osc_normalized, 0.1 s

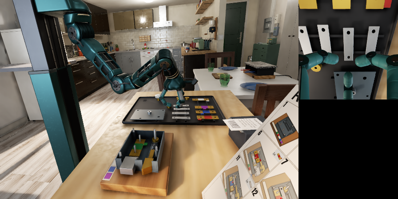R 532 -181 847, 0 0 -100, -63 -78 0, 35, tips 0 -29 139, 21 12 136, -21 12 136. Base. Camera 440 -939 1154, -4 94 -33, 100 1 -7

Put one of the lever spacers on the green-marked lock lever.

[0.000, 0.000, 0.000, 0.000, 0.000, 0.000, 0.53, 0.000, 0.000, 0.000, 0.000, 0.000, 0.000, 0.000, 0.000, 0.000, 0.000, 0.000, 0.000]
